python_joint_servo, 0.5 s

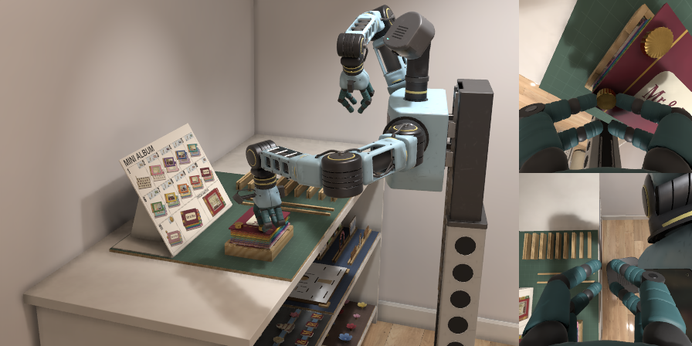R joints 158 18 -103 114 -26 109 90, 224 -101 1178, -7 -47 -88, -99 15 0, 11, tips 19 -13 130, 19 14 131, -19 14 131, -19 -14 131. L joints 89 67 -94 114 -87 87 -16, 415 267 904, -9 -5 -100, 47 -88 0, 16, tips 19 17 109, 19 -16 108, -19 -11 106, -19 11 106. Torso joints 666. Base. Camera 57 2023 1669, 20 -93 -32, -98 -21 0
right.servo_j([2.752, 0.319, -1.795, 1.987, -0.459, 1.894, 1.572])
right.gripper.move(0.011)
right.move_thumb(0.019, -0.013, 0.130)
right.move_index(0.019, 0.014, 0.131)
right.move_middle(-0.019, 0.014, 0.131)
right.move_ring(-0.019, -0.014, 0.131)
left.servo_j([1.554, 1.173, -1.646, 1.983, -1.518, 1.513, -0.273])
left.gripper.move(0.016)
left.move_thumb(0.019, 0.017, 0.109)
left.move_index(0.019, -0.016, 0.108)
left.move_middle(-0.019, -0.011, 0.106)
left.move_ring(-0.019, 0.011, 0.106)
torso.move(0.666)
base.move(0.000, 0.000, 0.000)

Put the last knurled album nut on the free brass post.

right.servo_j([2.753, 0.318, -1.794, 1.987, -0.458, 1.894, 1.573])
right.move_middle(-0.019, 0.013, 0.131)
right.move_ring(-0.019, -0.013, 0.131)
left.servo_j([1.543, 1.174, -1.635, 1.980, -1.554, 1.569, -0.940])
left.gripper.move(0.001)
left.move_thumb(0.019, 0.012, 0.107)
left.move_index(0.019, -0.010, 0.105)
left.move_middle(-0.019, -0.010, 0.105)
